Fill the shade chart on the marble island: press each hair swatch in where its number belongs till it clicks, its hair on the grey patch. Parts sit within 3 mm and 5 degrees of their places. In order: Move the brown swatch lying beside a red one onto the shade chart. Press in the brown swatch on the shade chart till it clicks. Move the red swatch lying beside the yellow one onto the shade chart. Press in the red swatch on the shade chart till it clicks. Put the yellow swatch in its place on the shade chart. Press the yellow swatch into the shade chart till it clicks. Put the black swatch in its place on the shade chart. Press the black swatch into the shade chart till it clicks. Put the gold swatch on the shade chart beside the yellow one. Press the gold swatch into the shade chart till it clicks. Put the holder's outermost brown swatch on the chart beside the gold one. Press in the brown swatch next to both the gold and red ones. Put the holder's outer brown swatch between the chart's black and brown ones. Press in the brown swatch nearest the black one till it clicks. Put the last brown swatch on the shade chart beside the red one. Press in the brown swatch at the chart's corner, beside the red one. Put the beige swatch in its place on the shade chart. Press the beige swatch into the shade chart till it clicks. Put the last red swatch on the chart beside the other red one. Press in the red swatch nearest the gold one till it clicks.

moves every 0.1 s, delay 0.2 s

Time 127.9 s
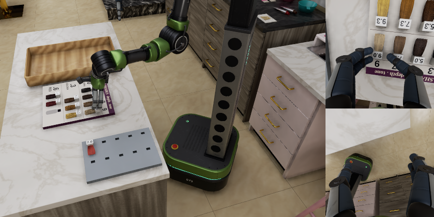C541 R427682688498600500490500600126t500425646i512574647m488574647e505617670 L421693482478596485469507595031t500525645i512477647m488477646e507643527

L497508505
L500510502
L501514501
L501517501m500499502
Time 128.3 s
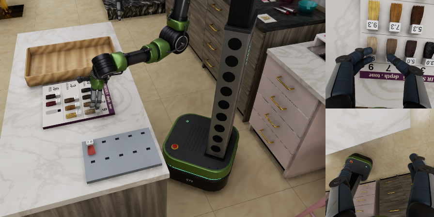C541 R427682688498600500490500600126t500425646i512574647m488574647e505617670 L419694485472595491471501596031t500525645i512476647m488476645e507643527

L501519501
L501518502502500500500m500498504
hold
Lt500501501m500498505
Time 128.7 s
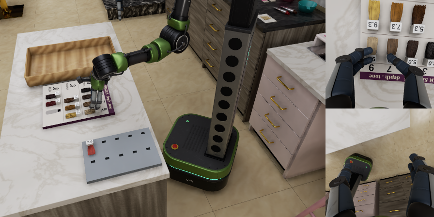C541 R427682689498600500490500600126t500425646i512574647m488574647e504617670 L419695485471595490471502596031t500525645i512476647m488477644e507643527

Lm500498506
hold
Lt500501501m500497506
L501509502m500496506
L501497502t500500501m500497505
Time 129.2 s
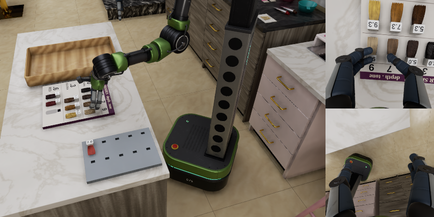C541 R427682689498600500490500600126t500425646i512574647m488574647e504617670 L419695485471595489471502596031t500525645i512476647m488477644e507643527

L500487499502497500500m500498504
L499480495502492501500t500499500
L498476489501486501500m500500499
L497477485500482501500m500501498
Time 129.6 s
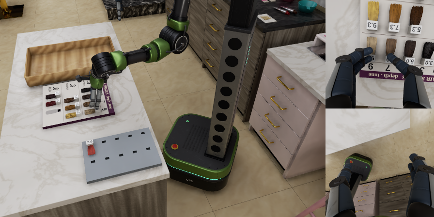C541 R426683688498600500490500600126t500425646i512574647m488574647e504617670 L418693485472596490470501595033t500525646i512476647m488475649e507643527

L496481481499479501500m500501498
L494485478499478501500
L494489476500478501500
L494492474501478501500
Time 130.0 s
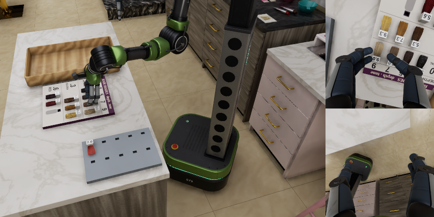C541 R427682688498600500490500600126t500425646i512574647m488574647e505618670 L417685479474595484449501586032t500525646i512476647m488476647e507643527

L496494473501477501500
L498495473501477501500
L499496473500478502500
L500497473500478502500
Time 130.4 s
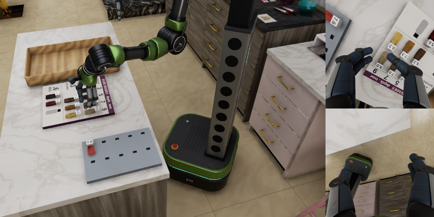C541 R426682688498600500490500600126t500425646i512574647m488574647e505617670 L415683470479595479428499569032t500525646i512476647m488476647e505642525

L501498474500478501500
L502498474501477501500
L504499474500478500500
L505499474500478499500
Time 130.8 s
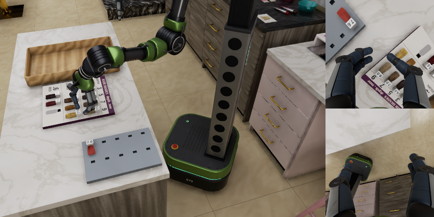C541 R427682688498600500490500600126t500425646i512574647m488574647e505617670 L414682460484595474412498547032t500525646i512476647m488476647e503641523

L506500475499478498500
L506500476499478498500
L507501476499478498500
L509502477499478497500
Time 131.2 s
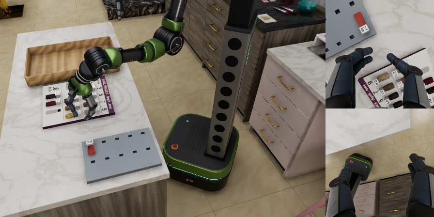C541 R427682688498600500490500600126t500425646i512574647m488574647e505617670 L416682450493596472402499521032t500525646i512476647m488476647e501640520

L510503477499478497500
L510504477499478497500
L511505478499479497500
L510506480499481498500
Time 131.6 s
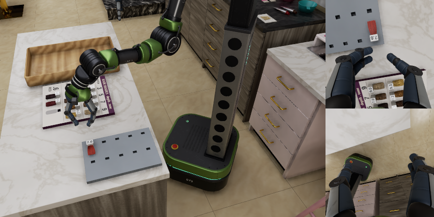C541 R427682688498600500490500600126t500425646i512574647m488574647e505617670 L419683442504595471400503494032t500525646i512476647m488476647e498639517

L511510483499486498500
L511513484499491499500
L510514488500496500500
L507513492
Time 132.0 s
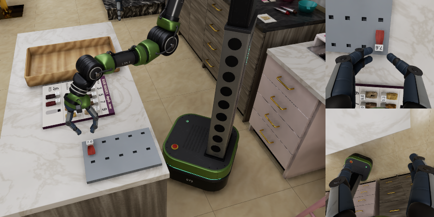C541 R427682688498600500490500600126t500425646i512574647m488574647e505617670 L422686435513595472404505473032t500525646i512476647m488476647e495637514

L504510497
L502507500
L501504501
hold
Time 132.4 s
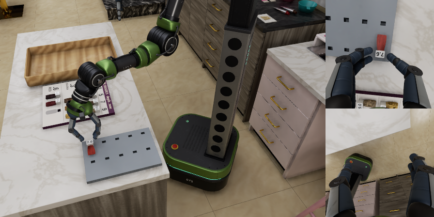C541 R427682688498600500490500600126t500425646i512574647m488574647e505617670 L424691432514595472405505470032t500525646i512476647m488476647e495637513

hold
hold
L501507500
L501515500
L501519500
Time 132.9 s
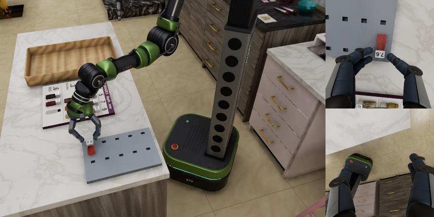C541 R427682688498600500490500600126t500425646i512574647m488574647e505617670 L424692432514595472405505471032t500525646i512476647m488476647e495637513

L501515500
L501509501
hold
L502501501
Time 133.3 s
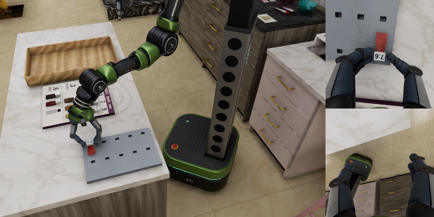C541 R427682688498600500490500600126t500425646i512574647m488574647e505617670 L424698432514595472405505471032t500525646i512476647m488476647e495637512

Lt500495500i500504500m500504500
Lt500494499i500505500m500505500
hold
Lt500497500i500504500m500505500
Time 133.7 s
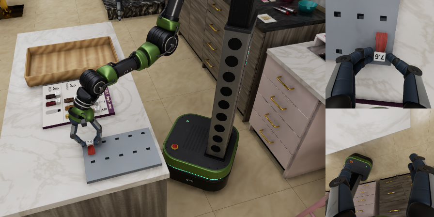C541 R427682688498600500490500600126t500425646i512574647m488574647e505617670 L424698432514595472405505471029t500523646i512478647m488477647e495636512

Lt500497499i500502499m500502499
Lt500492497i500505498m500505498
Lt500487495i500508497m500508497
Lt500487495i500509497m500508498
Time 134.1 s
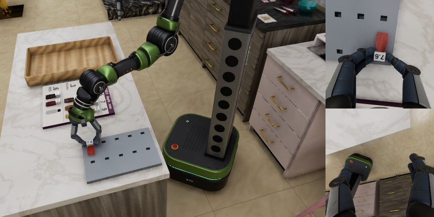C541 R427682688498600500490500600126t500425646i512574647m488574647e505617670 L424698432514595472405505471023t500520646i512480647m488479646e495636512

L501499501m500508498
L501495501
L501489501t500489496i500510497
L501480501t500493498i500507498m500506499
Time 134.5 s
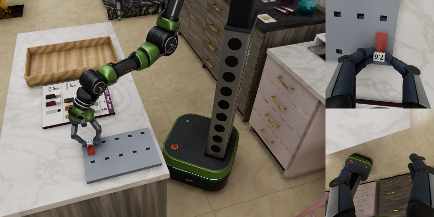C541 R427682688498600500490500600126t500425646i512574647m488574647e505617670 L424699432514595472405505471021t500518644i512480646m488480646e495637512

L502475501
L502480501
L502489500
hold
